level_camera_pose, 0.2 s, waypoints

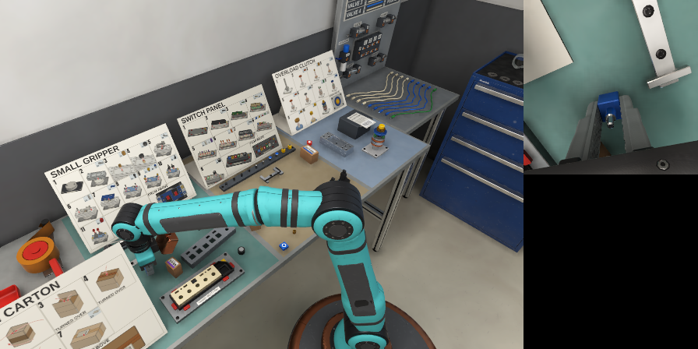R -354 952 614, 0 100 0, -52 0 85, 21. Base. Camera 975, 0 67 74, 100 0 0
R412738403500600500448500585021 B500500500

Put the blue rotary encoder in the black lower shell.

R412737404500600500448500585000
